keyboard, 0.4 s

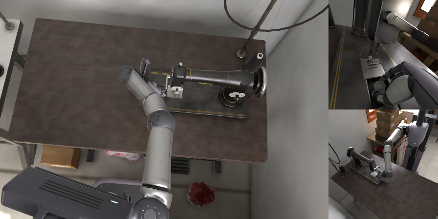R 48 1217 457, 39 86 33, 64 0 -77, 13, tips 13 22 104, 13 56 105, 5 37 55, -9 36 48. Camera 1239, 5 96 29, 100 -5 0

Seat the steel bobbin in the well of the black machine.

> r1 z3 thumb 0 -1 0 index 0 3 0
